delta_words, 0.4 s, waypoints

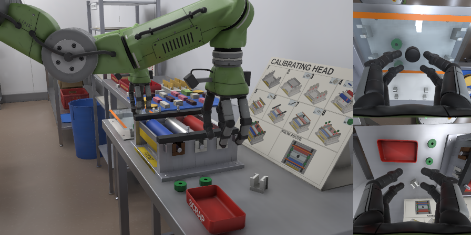R 100 243 724, 0 100 1, -37 -1 93, 37, tips 18 -27 147, 18 27 146, -18 26 146, -18 -27 147. L -134 320 1278, 0 100 0, -37 0 93, 44, tips 18 31 146, 18 -30 146, -18 -27 146, -18 27 147. Base. Camera 381, 0 27 96, 100 0 0

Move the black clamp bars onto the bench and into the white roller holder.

R left 8 up 2 away 31 close 1t500500500i500500500r500501500 L right 1 up 27 near 1 close 12t500495499i500505500m500503499r500496499 B500500500
